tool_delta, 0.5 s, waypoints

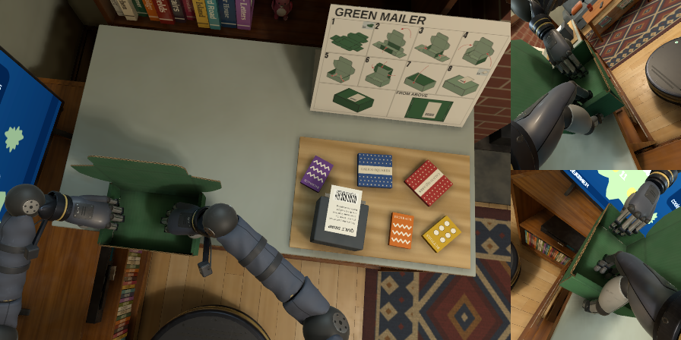R -170 1034 95, 5 100 -1, -99 5 15, 64, tips 15 10 124, 21 87 125, 4 91 124, -12 82 122, -27 84 109. L -374 1019 111, 0 100 0, -100 0 8, 4, tips 17 -42 122, 22 -60 125, 4 -61 125, -12 -62 121, -28 -62 109. Base. Camera 1214, 0 97 24, 100 0 0

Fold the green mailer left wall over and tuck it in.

R501495515506501500498t500499500i500498500m500496501r500500500l500500500 L499500504486500500496t503472485i498519492m500510496r500502499l500502500
